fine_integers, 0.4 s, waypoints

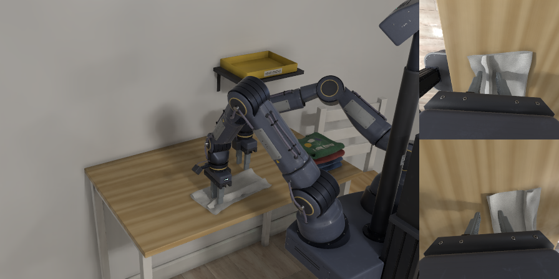R 543 111 46, 0 0 -100, -100 -1 0, 39. L 415 308 30, 0 0 -100, 100 -2 0, 31. Base. Camera -737 1049 985, 75 -46 -47, -51 -86 2
54307,11076,4575,22276,-22102,19,3927,41499,30772,3049,-22399,-21941,14,3074,0,0,0

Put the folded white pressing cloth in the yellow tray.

54303,11081,4574,22274,-22101,20,3927,41513,30568,5427,-22894,-21480,-56,4261,-1,-4,0
